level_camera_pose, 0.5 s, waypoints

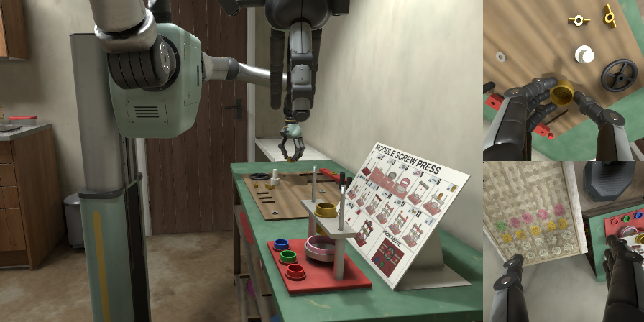R 67 28 451, 0 100 0, 7 0 100, 126, tips 0 -75 145, 23 74 147, 0 74 147, -23 74 147. L 217 336 1560, 0 100 0, -80 -1 61, 34, tips 0 24 144, 23 -18 145, 0 -28 147, -23 -17 145. Base. Camera 469, 0 22 98, 100 1 0
R517507363500600500507500600126t500500500i500500500m500500500r500500500 L554584640500600500420499561034t500500500i500500500m500500500r500500500 B500500500

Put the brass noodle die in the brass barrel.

L554572606499600500433499574020t500493498i500499500m500511497r500499500
